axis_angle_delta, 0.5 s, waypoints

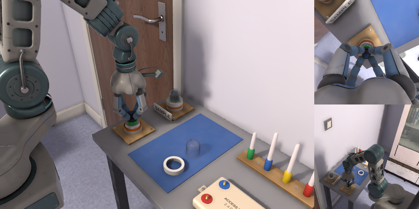R 464 57 76, 0 0 -100, -99 -15 0, 22, tips 0 -21 158, 20 0 157, 0 20 158, -21 0 159. Camera 75 -551 591, 52 64 -56, 75 -66 -4

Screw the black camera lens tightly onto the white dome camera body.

position: 0.0 0.0 0.0; rotation: 0.00 0.00 1.00 33.9; gripper: 3.5; thumb: 0.0 -0.6 0.0; index: 0.7 0.0 0.0; middle: 0.0 0.7 -0.1; ring: -0.6 0.0 -0.2
